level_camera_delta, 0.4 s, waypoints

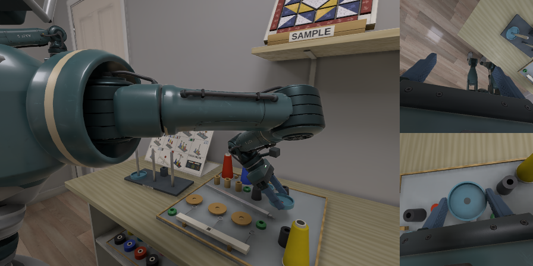R 250 332 544, 58 75 -31, -48 1 -88, 73. L -581 -14 850, 0 100 0, 98 0 -20, 110. Base. Camera 1217, 0 22 98, 100 1 0

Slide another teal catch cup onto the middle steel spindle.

R427456559500467499494 L500500500 B500500500
